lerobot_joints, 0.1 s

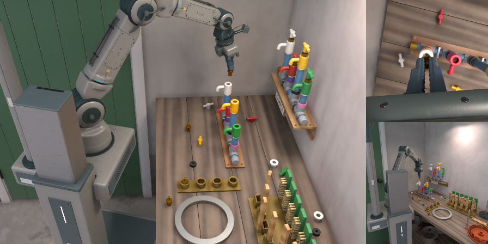R joints 46 30 1 86 -4 49 12, 484 -442 1046, 15 -22 -96, -82 -58 0, 6. Torso joints 523. Base. Camera -893 -564 1898, 75 17 -64, 23 -97 1
{"j1.pos": 45.7, "j2.pos": 30.3, "j3.pos": 0.6, "j4.pos": 86.0, "j5.pos": -3.8, "j6.pos": 48.8, "j7.pos": 11.8, "grip.pos": 6, "t1.pos": 523.2, "forward.pos": 0.0, "left.pos": 0.0, "turn_left.pos": 0.0}

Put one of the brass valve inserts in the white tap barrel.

{"j1.pos": 45.0, "j2.pos": 31.1, "j3.pos": 0.3, "j4.pos": 88.1, "j5.pos": -4.1, "j6.pos": 45.8, "j7.pos": 12.7, "grip.pos": 0, "t1.pos": 523.3, "forward.pos": 0.0, "left.pos": 0.0, "turn_left.pos": 0.0}
